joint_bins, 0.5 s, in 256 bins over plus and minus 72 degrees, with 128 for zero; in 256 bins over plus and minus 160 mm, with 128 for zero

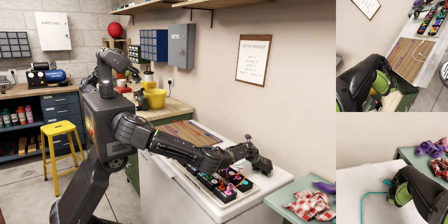R joints 65 38 -73 53 46 -42 79, 704 -346 -1, 28 31 -91, 74 -67 0, 7, tips 17 31 106, 18 62 108, 6 44 74, -10 40 66, -22 39 60. L joints 99 94 -50 111 115 -99 -2, 302 400 367, -1 0 -100, -87 50 0, 12, tips 18 -28 106, 18 -66 108, 7 -44 74, -10 -40 66, -22 -39 59. Torso joints 430. Base. Camera -212 -937 686, 47 81 -34, 86 -50 0

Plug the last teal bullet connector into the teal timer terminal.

128 128 128 128 128 128 128 0 128 131 128 129 121 128 128 128 128 128 128 128 128 128 128 128 128 128 128 128 128 128 31 128 128 128 128 128 128 128 128 128 128 128 128 128 128 128 128 128 128 128
